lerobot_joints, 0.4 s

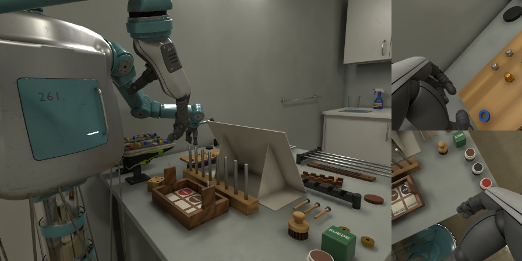R joints 84 18 -69 84 -84 95 -114, 413 -6 379, -72 23 -66, 69 19 -69, 96, tips 15 -12 123, 21 106 124, 4 106 125. L joints -33 41 46 82 18 -97 110, 43 711 104, 0 0 -100, 86 -51 0, 18, tips 17 -24 107, 17 -70 108, 7 -44 74. Torso joints 432. Base. Camera 695 -325 416, -51 84 -18, 86 51 -4
{"right_j1.pos": 84.3, "right_j2.pos": 18.2, "right_j3.pos": -69.2, "right_j4.pos": 83.7, "right_j5.pos": -84.2, "right_j6.pos": 95.2, "right_j7.pos": -113.9, "right_grip.pos": 100, "right_thumb_x.pos": 15.0, "right_thumb_y.pos": -12.1, "right_thumb_z.pos": 123.1, "right_index_x.pos": 21.2, "right_index_y.pos": 105.7, "right_index_z.pos": 124.2, "right_middle_x.pos": 4.0, "right_middle_y.pos": 106.3, "right_middle_z.pos": 125.3, "left_j1.pos": -32.9, "left_j2.pos": 40.6, "left_j3.pos": 46.4, "left_j4.pos": 82.2, "left_j5.pos": 17.5, "left_j6.pos": -97.3, "left_j7.pos": 109.6, "left_grip.pos": 19, "left_thumb_x.pos": 16.8, "left_thumb_y.pos": -24.0, "left_thumb_z.pos": 106.7, "left_index_x.pos": 16.9, "left_index_y.pos": -70.2, "left_index_z.pos": 108.1, "left_middle_x.pos": 6.6, "left_middle_y.pos": -43.7, "left_middle_z.pos": 73.7, "t1.pos": 431.7, "forward.pos": 0.0, "left.pos": 0.0, "turn_left.pos": 0.0}

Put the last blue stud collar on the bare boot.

{"right_j1.pos": 84.3, "right_j2.pos": 18.2, "right_j3.pos": -69.2, "right_j4.pos": 83.7, "right_j5.pos": -84.2, "right_j6.pos": 95.2, "right_j7.pos": -113.9, "right_grip.pos": 100, "right_thumb_x.pos": 15.0, "right_thumb_y.pos": -12.0, "right_thumb_z.pos": 123.1, "right_index_x.pos": 21.2, "right_index_y.pos": 105.6, "right_index_z.pos": 124.3, "right_middle_x.pos": 4.0, "right_middle_y.pos": 106.3, "right_middle_z.pos": 125.3, "left_j1.pos": -19.6, "left_j2.pos": 41.0, "left_j3.pos": 39.9, "left_j4.pos": 61.8, "left_j5.pos": 14.2, "left_j6.pos": -93.0, "left_j7.pos": 118.6, "left_grip.pos": 19, "left_thumb_x.pos": 16.9, "left_thumb_y.pos": -23.8, "left_thumb_z.pos": 106.7, "left_index_x.pos": 16.9, "left_index_y.pos": -70.2, "left_index_z.pos": 108.1, "left_middle_x.pos": 6.7, "left_middle_y.pos": -43.7, "left_middle_z.pos": 73.8, "t1.pos": 431.4, "forward.pos": 0.0, "left.pos": -0.3, "turn_left.pos": 0.0}
